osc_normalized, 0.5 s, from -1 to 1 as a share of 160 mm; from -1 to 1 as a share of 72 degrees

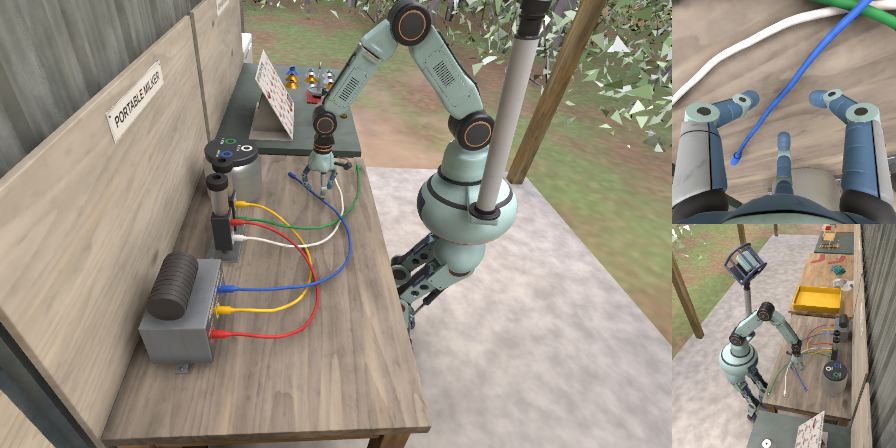R 424 114 877, -1 0 -100, 61 79 0, 64, tips 0 -40 147, 35 20 147, -35 20 147. Base. Camera 215 1187 1607, 10 -77 -63, -98 -20 8

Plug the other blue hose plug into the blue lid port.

[0.204, -0.210, 0.194, -0.118, -0.032, 0.188, 0.52, 0.000, 0.086, -0.006, -0.082, -0.040, -0.003, 0.073, -0.041, -0.002, 0.000, 0.000, 0.000]
